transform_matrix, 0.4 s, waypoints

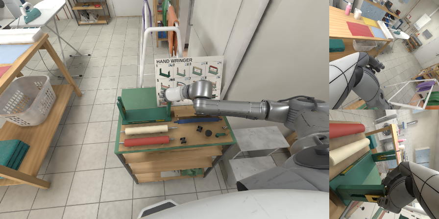R 638 -206 167, 65 -6 -76, 16 99 6, 17, tips 16 35 133, 25 69 135, 6 69 135, -11 66 131. L 591 238 644, 61 -69 -39, -58 -72 37, 104, tips 9 10 133, 25 -112 135, 6 -113 135, -11 -113 131. Base. Head -17 52. Camera 128 -22 756, 59 -18 -79, -29 -96 0
right matrix: -0.745 0.159 0.648 0.638 0.161 0.985 -0.057 -0.206 -0.648 0.062 -0.759 0.167; gripper: 0.017; thumb: 0.016 0.035 0.133; index: 0.025 0.069 0.135; middle: 0.006 0.069 0.135; ring: -0.011 0.066 0.131
left matrix: 0.539 -0.583 0.608 0.591 -0.003 -0.724 -0.690 0.238 0.842 0.370 -0.392 0.644; gripper: 0.104; thumb: 0.009 0.010 0.133; index: 0.025 -0.112 0.135; middle: 0.006 -0.113 0.135; ring: -0.011 -0.113 0.131
base: 0.000 0.000 0.000
head: -0.299 0.902

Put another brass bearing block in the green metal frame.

right matrix: -0.743 0.159 0.650 0.637 0.161 0.985 -0.058 -0.206 -0.649 0.062 -0.758 0.113; gripper: 0.002; thumb: 0.013 0.057 0.125; index: 0.023 0.053 0.129; middle: 0.006 0.059 0.130; ring: -0.011 0.061 0.129
left matrix: 0.538 -0.583 0.609 0.591 -0.003 -0.723 -0.690 0.239 0.843 0.369 -0.391 0.644
base: 0.000 0.000 0.001
head: -0.293 0.896
